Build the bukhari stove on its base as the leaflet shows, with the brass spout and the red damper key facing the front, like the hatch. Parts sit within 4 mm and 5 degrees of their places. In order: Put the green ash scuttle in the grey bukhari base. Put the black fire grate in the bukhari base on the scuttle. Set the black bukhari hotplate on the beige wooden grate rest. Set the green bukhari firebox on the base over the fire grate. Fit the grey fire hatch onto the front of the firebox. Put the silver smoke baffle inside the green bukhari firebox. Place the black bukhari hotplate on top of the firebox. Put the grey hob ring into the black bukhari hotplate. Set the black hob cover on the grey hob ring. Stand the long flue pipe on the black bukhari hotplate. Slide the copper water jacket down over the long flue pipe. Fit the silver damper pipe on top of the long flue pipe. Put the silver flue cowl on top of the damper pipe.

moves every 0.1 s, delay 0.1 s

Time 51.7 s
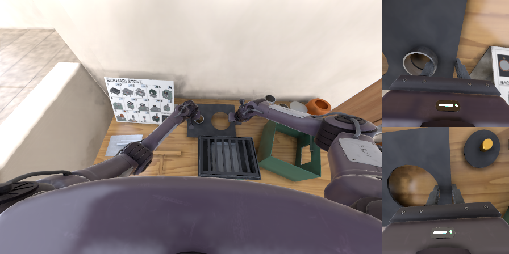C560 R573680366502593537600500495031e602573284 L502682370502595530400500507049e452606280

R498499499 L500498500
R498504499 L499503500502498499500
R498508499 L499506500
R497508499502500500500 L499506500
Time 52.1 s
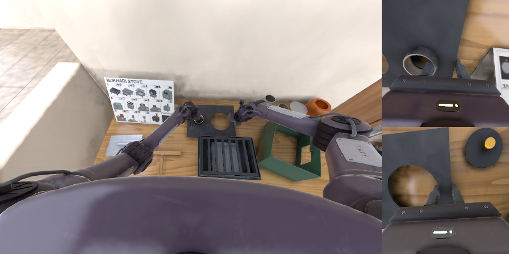C560 R573683366501593537600500495031e601574284 L502684371502595530400500506049e453606280

R498507499 L500504500502498499500
R498509499501501500519 L500503499502498498521
R498505498 L500502498
hold
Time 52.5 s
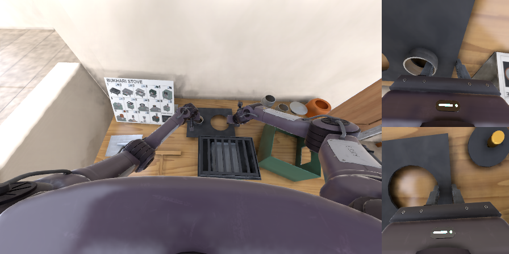C560 R572688367501593538600501495031e598577285 L501688371501595530400500504050e454605282

R500498497501500499500
hold
hold
hold
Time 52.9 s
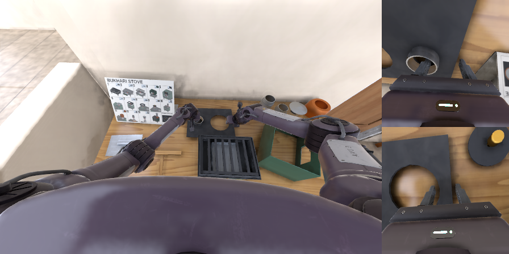C559 R572688367502592539600500495050e598578286 L502687372502595532400501504070e454605282

hold
hold
hold
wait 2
R499498499 L499498499e503502501
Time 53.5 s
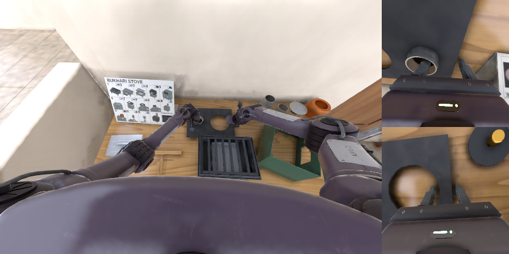C559 R572688367502592539600500495050e598578286 L502687372502595532400501504070e454605282

Re501502502 Le501507500
Re503504502 Le499512500
Re505507500 Le498515500
Re506510500 Le498518500
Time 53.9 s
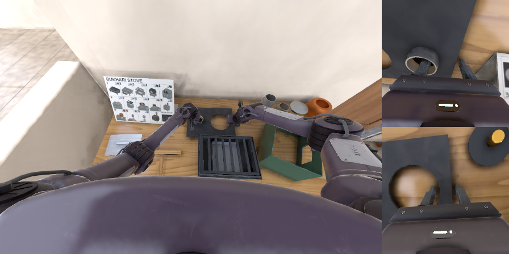C559 R572685367502592539600500495050e599575286 L502685372502595532400501504070e453606281

Re506509500 Le499518500
Re504509500 L499499499e499516500
Re503508500 Le500513501
Re501507501 Le501509502
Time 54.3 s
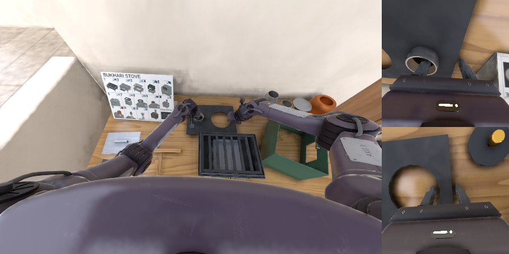C559 R572677367502592539600500495050e603572285 L502677372502595532400501504070e452607280

R499500499
L499500499
hold
hold
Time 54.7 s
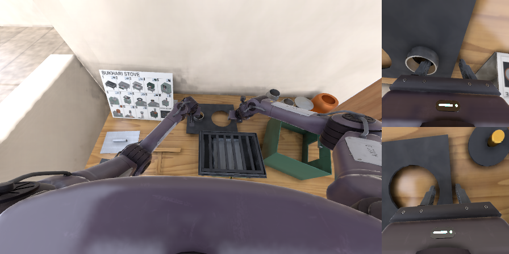C559 R572675367502592539600500495050e604571284 L502674372502595532400501504070e451608280

R500499499
hold
R500499499498500500500 L499499499498500500500
R499499499494500500500 L499500498493500501500
R499499500490500501500 L499502498490501501500
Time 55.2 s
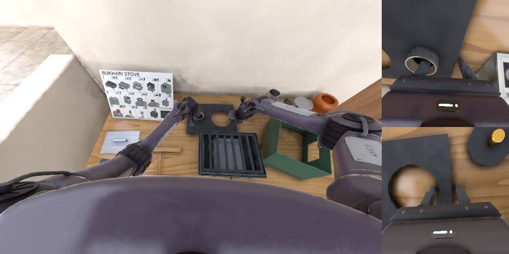C559 R573675367502593537600500495050e603571285 L502675372502595530400501504070e452607280

R499500500488500501500 L499503497488501501500
R500501499488500500500 L498503497487501501500
R499501498490500500500 L499502497489501501500
R499500498493500500500 L500501496493500500500
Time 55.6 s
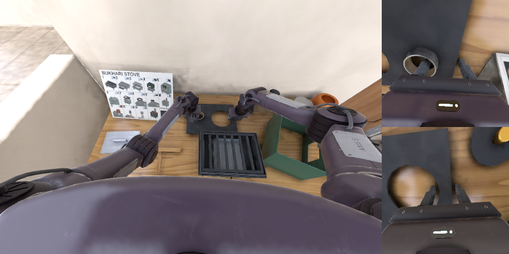C559 R573676367501598521600501495050e595571291 L502676371500599513400500505070e459600287

R500500498496500500500 L500500496496500500500
L498499498498500500500
R499499498
L499499498
